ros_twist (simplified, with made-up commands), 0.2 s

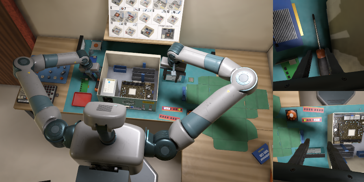R 500 -259 1128, 0 0 -100, 17 99 0, 55. L 594 215 871, -1 -23 -97, -3 -97 23, 41. Base. Camera -239 -163 2401, 45 6 -89, 11 -99 -1

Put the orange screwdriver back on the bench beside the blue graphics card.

right_twist: {linear: {x: 0.000, y: 0.000, z: 0.000}, angular: {x: 0.00, y: 0.00, z: 0.00}}
right_gripper: {position: 0.055}
left_twist: {linear: {x: 0.000, y: 0.000, z: 0.000}, angular: {x: 0.00, y: 0.00, z: 0.00}}
left_gripper: {position: 0.040}
cmd_vel: {linear: {x: 0.000, y: 0.000}, angular: {z: 0.00}}
